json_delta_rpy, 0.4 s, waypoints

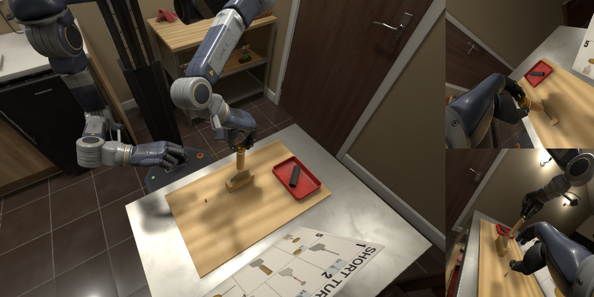R 444 -50 975, 24 52 -82, 34 74 58, 44, tips 15 17 125, 24 76 126, 6 76 126, -10 40 66, -21 39 60. L 531 125 1036, 0 0 -100, -17 -99 0, 19, tips 18 -27 124, 24 -63 126, 6 -61 124, -10 -42 57, -22 -42 51. Base. Camera 858 -103 1521, -56 28 -78, 49 87 -4

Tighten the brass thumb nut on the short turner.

{"right": {"position": {"x": -0.2, "y": -0.2, "z": 0.1}, "rotation": {"roll": -0.1, "pitch": 0.0, "yaw": 0.0}, "thumb": {"thumb_x": 0.1, "thumb_y": -0.5, "thumb_z": 0.0}, "index": {"index_x": -0.2, "index_y": -0.1, "index_z": 0.0}, "ring": {"ring_x": -0.1, "ring_y": 0.0, "ring_z": -0.2}, "little": {"little_x": 0.6, "little_y": 0.3, "little_z": -0.9}}, "left": {"position": {"x": -0.4, "y": -0.3, "z": 0.5}, "rotation": {"roll": -0.1, "pitch": 0.0, "yaw": -0.2}, "grip": 0.04, "thumb": {"thumb_x": -7.0, "thumb_y": -18.0, "thumb_z": -6.0}, "index": {"index_x": -2.0, "index_y": 12.9, "index_z": -4.1}, "middle": {"middle_x": 0.0, "middle_y": 6.9, "middle_z": -3.1}, "ring": {"ring_x": -0.4, "ring_y": -0.3, "ring_z": -0.2}, "little": {"little_x": 0.3, "little_y": -0.1, "little_z": -0.1}}, "base": {"forward": 0.0, "left": -0.2, "turn_left": 0.0}}
